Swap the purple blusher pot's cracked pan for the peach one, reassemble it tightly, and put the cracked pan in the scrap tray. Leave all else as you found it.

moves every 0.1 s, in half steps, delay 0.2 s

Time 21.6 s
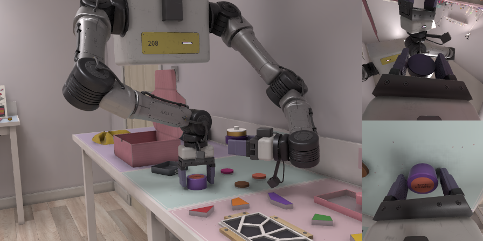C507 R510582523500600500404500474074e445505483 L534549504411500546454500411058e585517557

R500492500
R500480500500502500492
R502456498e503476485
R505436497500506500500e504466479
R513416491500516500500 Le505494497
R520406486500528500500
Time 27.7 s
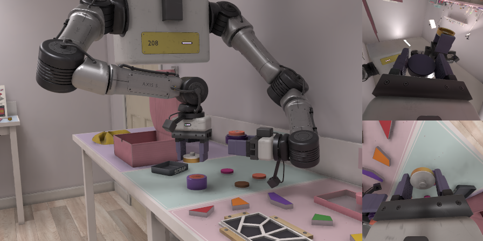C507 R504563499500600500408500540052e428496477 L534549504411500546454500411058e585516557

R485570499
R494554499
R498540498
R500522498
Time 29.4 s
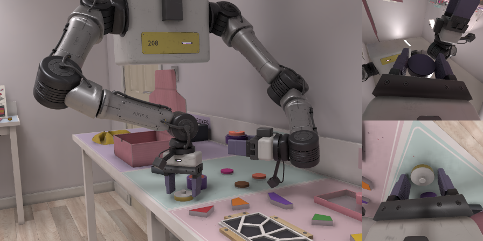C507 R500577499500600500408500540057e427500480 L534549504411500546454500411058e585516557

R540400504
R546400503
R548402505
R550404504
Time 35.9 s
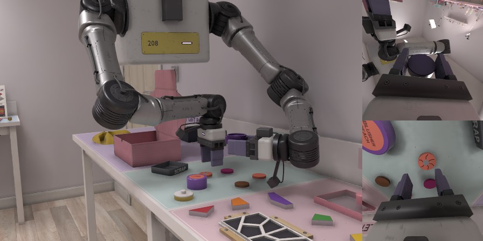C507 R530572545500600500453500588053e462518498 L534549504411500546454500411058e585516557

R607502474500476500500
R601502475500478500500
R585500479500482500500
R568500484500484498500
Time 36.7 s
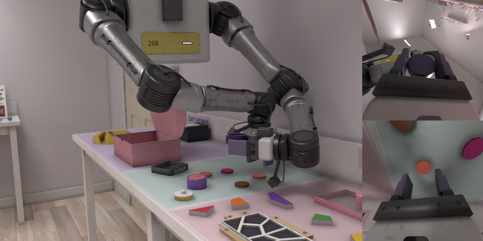C507 R559572538500600500435500576053e486510505 L534549503411500546454500411058e585516557

hold
R498518502
R496538503
R496546503
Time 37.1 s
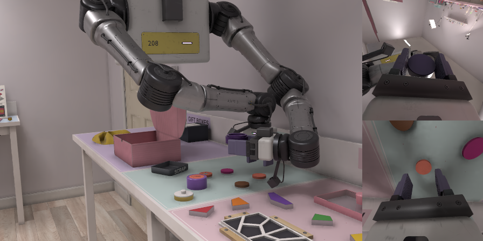C507 R559573538500600500435500576053e486510505 L534549503411500546454500411058e585516557

R498542500
R500530500
R500520500500500500497
R500508500500500500496
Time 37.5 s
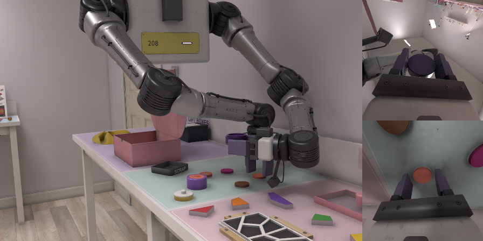C507 R558582539500600500435500576053e486513509 L534549504411500546454500411058e585516557

R500504498500498500500
R500500500
R500500500500500500497
hold
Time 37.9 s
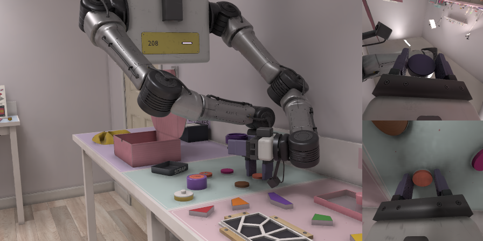C507 R558583539500600500434500575047e486513509 L534549504411500546454500411058e585516557

R500500500500500500497
hold
R500500500500500500497
hold
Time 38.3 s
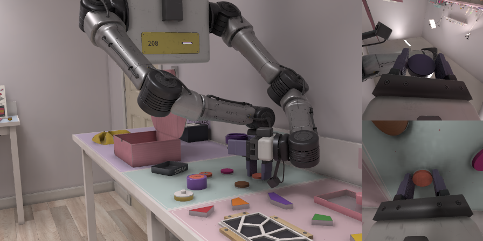C507 R558583539500600500434500575042e486514509 L534549504411500546454500411058e585516557

R500500500500500500497
hold
R500498500
R500490500500500500496
R500478498500500500508
R499456496500498500500
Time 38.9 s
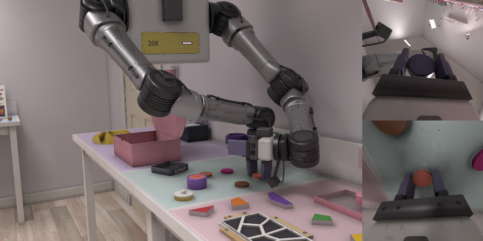C507 R558582539500600500434500575041e486513509 L534549504411500546454500411058e585516557

R496432491500496500500
R487412478500488500500
R479404466500482500500e482450440
R472402453500478500500
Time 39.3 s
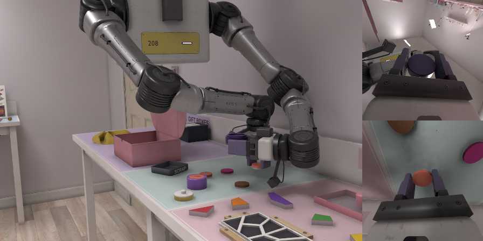C507 R557567536500600500430500571041e484508503 L534549504411500546454500411058e585516557

R469406447500478502500
R467408446500478502500
R466410444500478500500
R460420433500476500500
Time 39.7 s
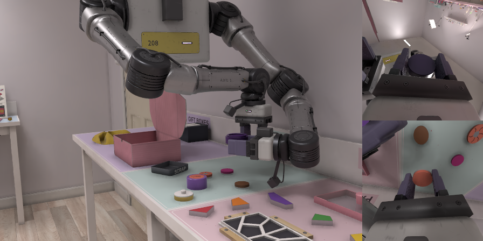C507 R551549526500600500421500561041e478497490 L534549504411500546454500411058e585516557

R454438424500478502500
R451466420500480502500
R454492424500480500500
R464514442500484500500
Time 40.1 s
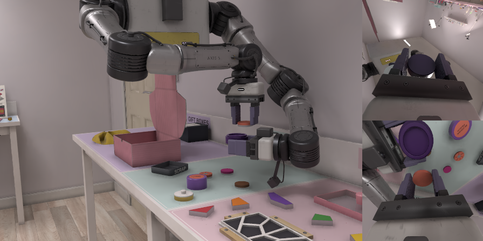C507 R541536509500600500411500546041e467488479 L534549503411500546454500411058e585516557

R476524462500490500500
R490520482500494500500
hold
hold
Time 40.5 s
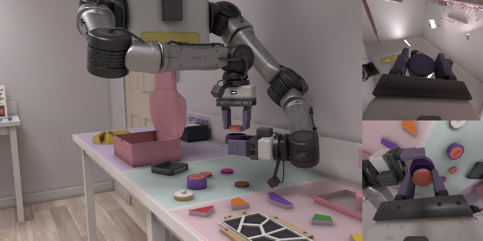C507 R536539502500600500408500540041e459487476 L534549504411500546454500411058e585516557

hold
R500504502
R500506502
R500508502
R500510500
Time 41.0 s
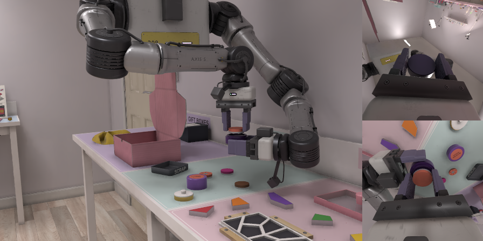C507 R537540502500600500408500540041e459488477 L534549504411500546454500411058e585516557

R500510500
R500508500
R500506500
hold
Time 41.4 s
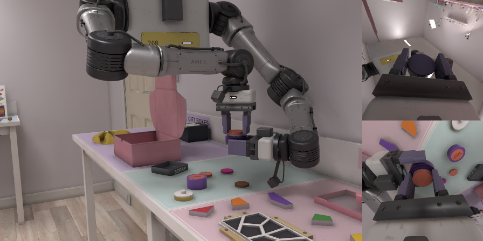C507 R537542503500600500408500540041e459489477 L534549504411500546454500411058e585516557

hold
hold
R500502500500500500511
hold
hold
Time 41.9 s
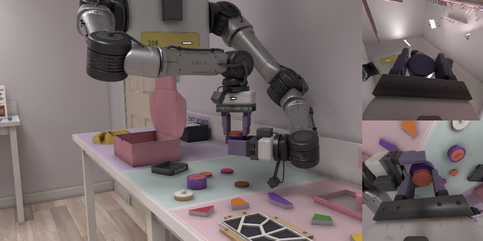C507 R537542503500600500408500540043e459489477 L534549504411500546454500411058e585516557

R500500500
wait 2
R500494500
R500486500
R489474498500500500516
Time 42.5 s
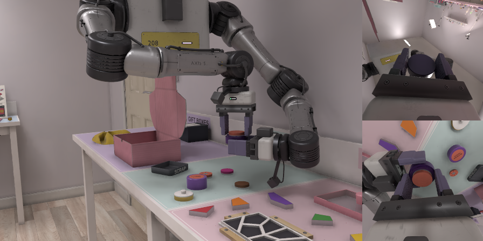C507 R536542503500600500408500540052e459489477 L534549503411500546454500411058e585516557

R467464497
R438472494
R413492491e418488480
R406526490
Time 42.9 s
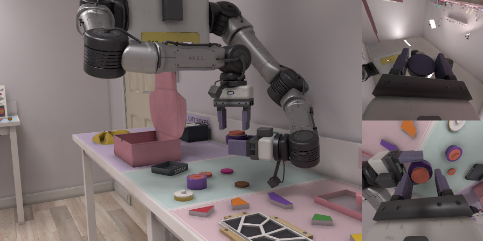C507 R530536502500600500408500540056e453486474 L534549503411500546454500411058e585516557

R416558490
R432584495
R442596497
R448598496
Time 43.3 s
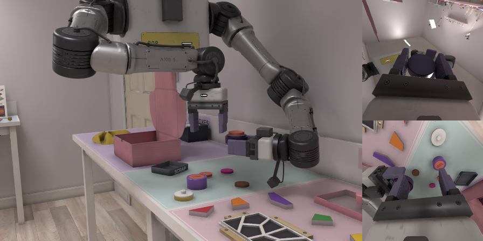C507 R514544500500600500408500540068e436489474 L534549503411500546454500411058e585517557

R450594496
R458586496
R469574498
R483550497
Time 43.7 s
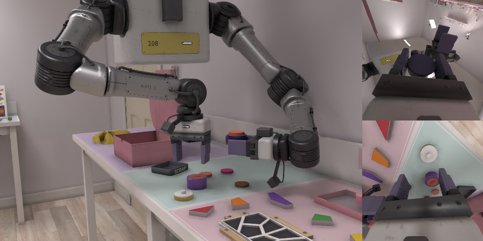C507 R503564499500600500408500539068e427497478 L534549503411500546454500411058e585517557

R494522499
hold
hold
hold
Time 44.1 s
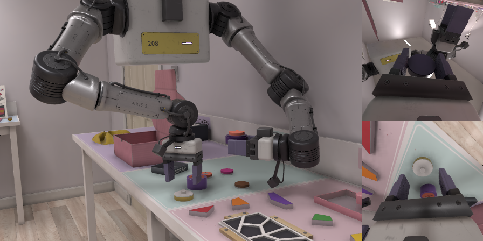C507 R500573499500600500408500540068e425500480 L534549504411500546454500411058e585517557

hold
R500520498500500500494
R500538498
R500548500
R500544502
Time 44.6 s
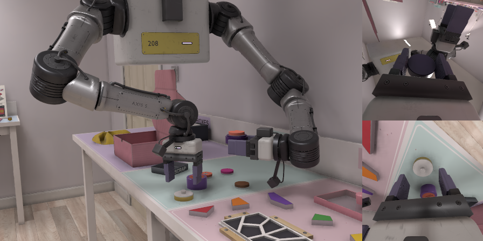C507 R500576499500600500408500540068e426502481 L534549503411500546454500411058e585517557

R498532500
R498520500
hold
hold
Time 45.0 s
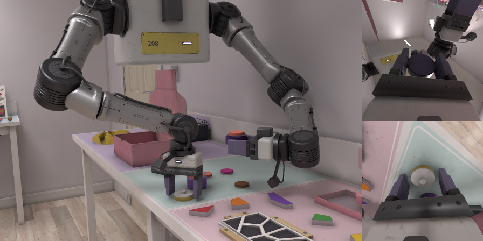C507 R500583499500600500408500540068e427505482 L534549504411500546454500411058e585517557

R502500500500498500460
R500500498500498500460
R500500500500500500460
R500500500500500500490
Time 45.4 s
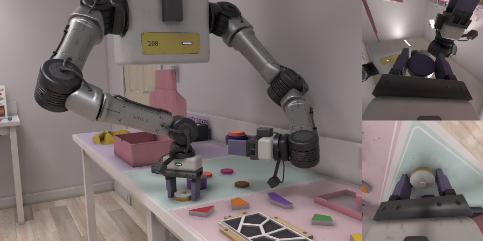C507 R500584499500600500408500539052e427505483 L534549504411500546454500411058e585517557

R500500500500500500490
R500500500500500500490
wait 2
R500492500e503490493
R500478500
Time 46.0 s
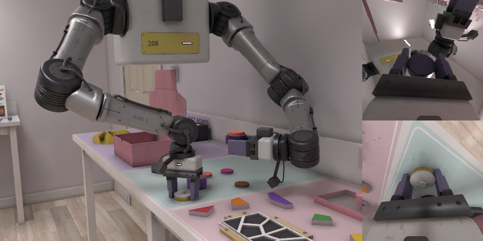C507 R500584499500600500408500539051e427505483 L534549504411500546454500411058e585517557

R504454499
R506432501
R518414500
R529404500
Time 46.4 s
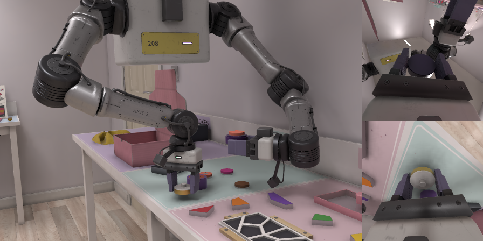C507 R501573499500600500408500539051e426501480 L534549504411500546454500411058e585517557

R542400504
R546400505
R550400504
R552402504
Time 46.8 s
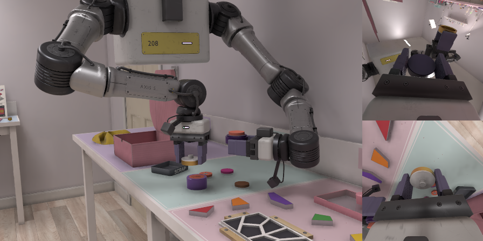C507 R509552500500600500408500539051e432493475 L534549504411500546454500411058e585517557

R564416505500502500500
R577434507
R587462509
R587488507
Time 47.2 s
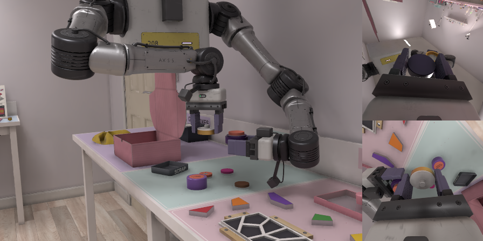C507 R521537501500600500408500540051e445486473 L534549504411500546454500411058e585517557

R569510507
R546518503e543502512
R521516502
hold
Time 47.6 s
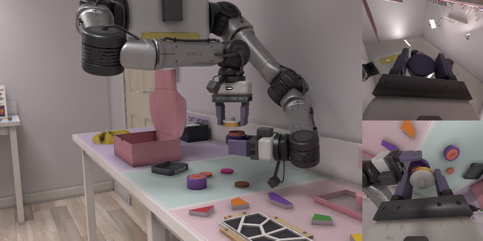C507 R536537502500600500408500540051e459486476 L534549504411500546454500411058e585517557

hold
hold
R500504500
R500508500
R500512500
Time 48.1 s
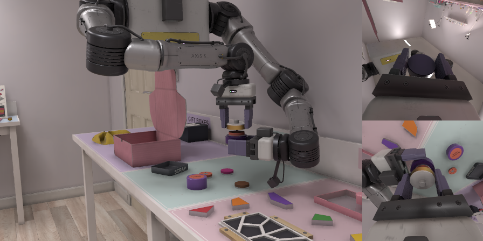C507 R537538502500600500408500540051e459486476 L534549504411500546454500411058e585516557

R500512500
R500512500
R500512502
hold
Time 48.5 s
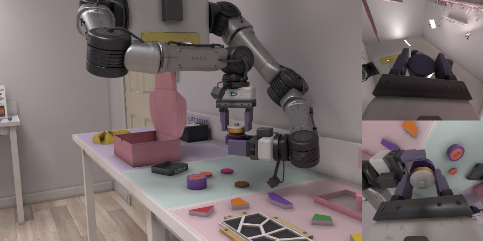C507 R537540502500600500408500540051e459487476 L534549504411500546454500411058e585516557

R498506500
hold
hold
R500504500 L500496500
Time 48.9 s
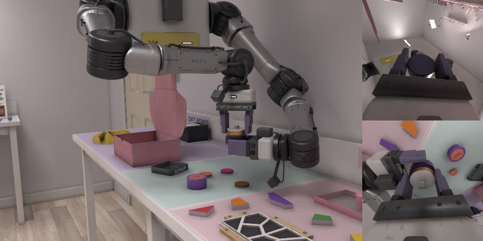C507 R537541502500600500408500540051e459488477 L534549504411500546454500411058e585516557

R500510500 L500492500
R500514500 L500488500
R500520500 L500482500
R498524498 L498480498
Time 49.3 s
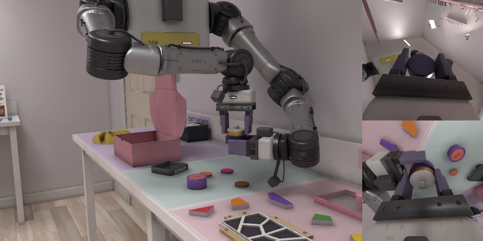C507 R537541503500600500408500540051e459488477 L534549504411500546454501411058e586516557

R498528498 L498478498
hold
hold
L495480497
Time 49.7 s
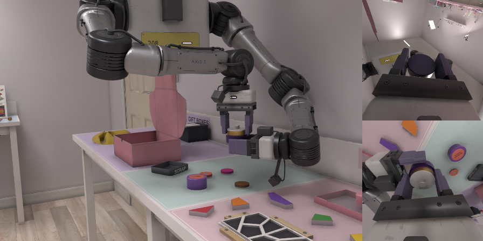C507 R537541503501600500408501539052e459488477 L535548504411501546454501411058e586516557

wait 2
R498516498 L495488497
R498508498 L495496497
R498502498 L498500498
R500498500 L498504500
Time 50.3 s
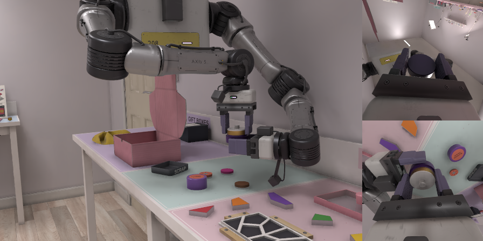C507 R537541502500600500408500540051e460488477 L534548504411500546454500411058e586516557

hold
R500498500
hold
hold
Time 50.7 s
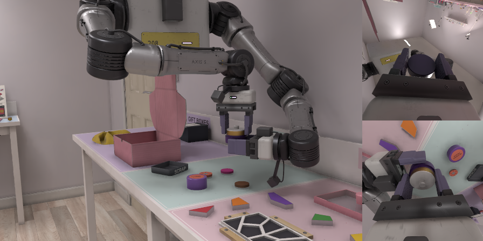C507 R536542502500600500408500540051e460488477 L534549503411500546454500411058e585517557

R500496500500500500512
hold
hold
hold
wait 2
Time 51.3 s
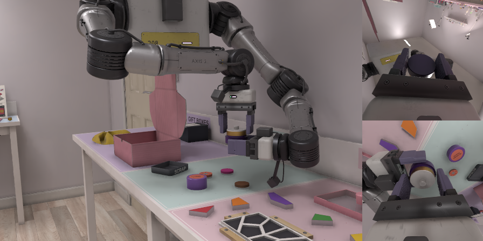C507 R536541502500600500408500540063e460488477 L534549504411500546454500411058e585517557

R500494500
R500480500
R500468500
R500460500
R489464508500494500517
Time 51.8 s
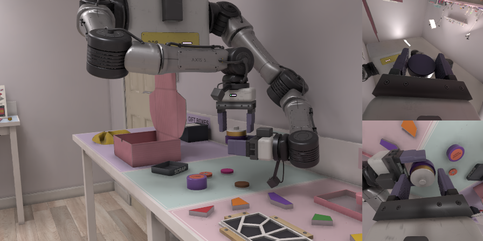C507 R536538503500600500408500540063e460486476 L534549504411500546454500411058e585517557

R466476523500486500500
R443494540500476500500 L500500500
R429510553500468500500
R431532553500466500500
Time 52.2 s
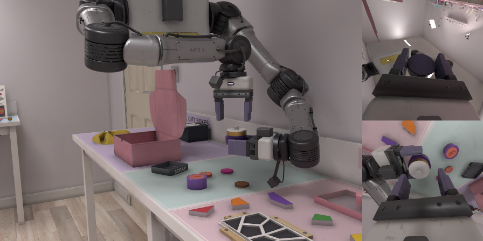C507 R532532506500600500406500533072e455484474 L534549504411500546454500411058e585517557

R442562544500464500500
R454584536502464502500
R463592530502464502500
R466592525500466500500
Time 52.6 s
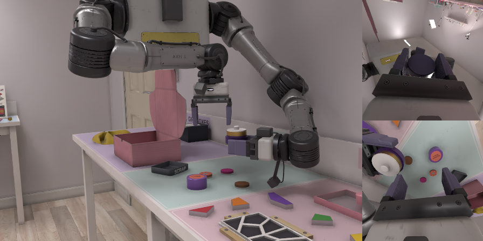C507 R518544516500600500400500505080e448490475 L534549504411500546454500411058e585517557

R468592523500466500500
R473582520500470500500
R480568514500476500500
R489546508500484500500
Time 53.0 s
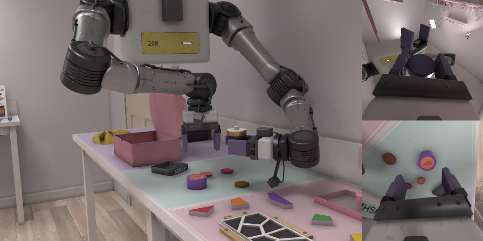C507 R512561521500600500401500484080e444498478 L534549504411500546454500411058e585517557

R495520503500492500500
R500504500
hold
hold
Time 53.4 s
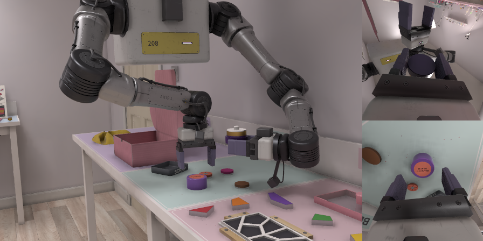C507 R510568523500600500404500474080e444500479 L534549504411500546454500411058e585517557

R500522500500500500491
R500544500
R500554500e505520513
R500550500e504518511
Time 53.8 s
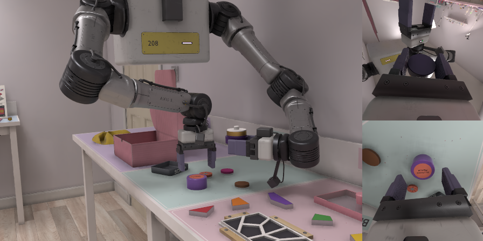C507 R510573522500600500403500474080e444502481 L534549503411500546454500411058e585517557

R500536498
R500522500500500498460
R500508502500500500460
R500502500500500500460
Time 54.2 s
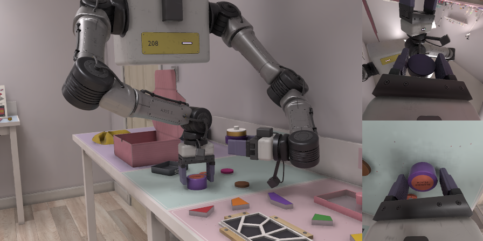C507 R510581522500600500404500474063e445505483 L534549504411500546454500411058e585517557

R502500500500498500490
R500500500500498500490
R500500500500500500490
hold
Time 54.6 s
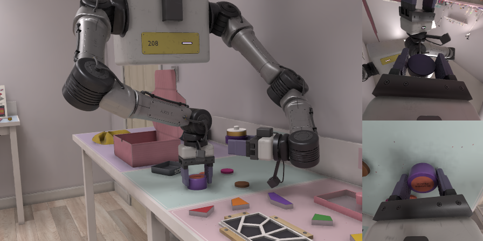C507 R510581522500600500404500473059e445505483 L534549504411500546454500411058e585517557

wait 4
R500492500
R500480500
R502454498500498500500
R505432497500494500500
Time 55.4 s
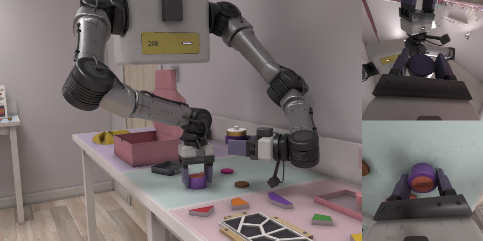C507 R510578523500600500404500473059e445504482 L534549504411500546454500411058e585517557

R512410489500482500500
R519400484500472500500
R526394478500468500500
R532394477500468502500
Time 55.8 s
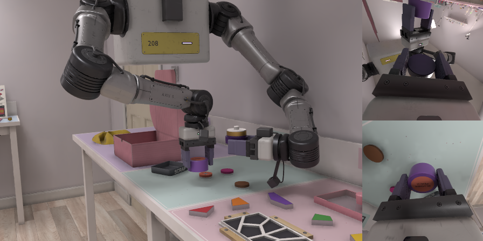C507 R513559520501600500409500460059e446494477 L534549504411500546454500411058e585517557

R532394477500466502500
R536398474500466500500
R546410466500466500500
R558430456500468500500
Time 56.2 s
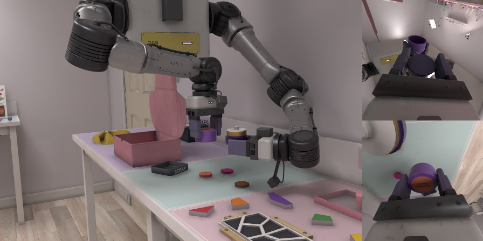C507 R520538515500600500421500439059e452479472 L534549504411500546454500411058e585517557

R569460449500470500500
R569488447500472500500
R555512460500476500500
R536524474500484498500
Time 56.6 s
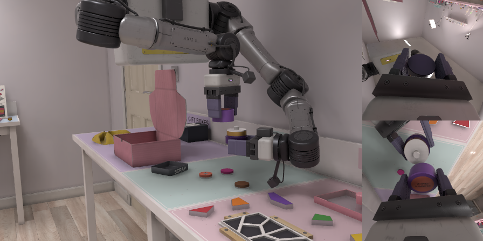C507 R532530506499600500434500425059e459470471 L534549504411500546454500411058e585517557

R516522489500492498500
hold
hold
hold
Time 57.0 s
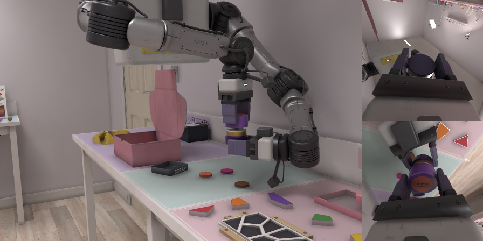C507 R537534502500600500440500420059e462472473 L534549504411500546454500411058e585517557

hold
R498504500
R498508498
R498512500
R500512500
R500512500
